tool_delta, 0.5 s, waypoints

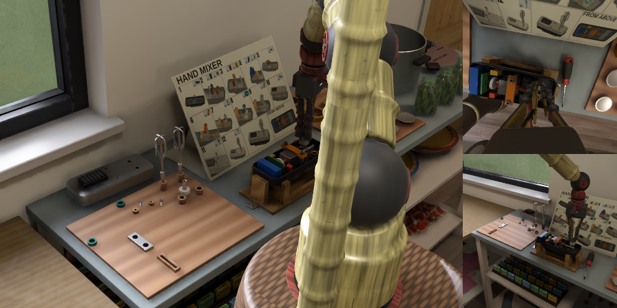R 242 901 1503, 1 100 1, 51 -1 86, 9. Base. Camera 1038, 2 55 84, 100 -5 0

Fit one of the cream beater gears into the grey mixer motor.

R500500514500500500498 B500500500
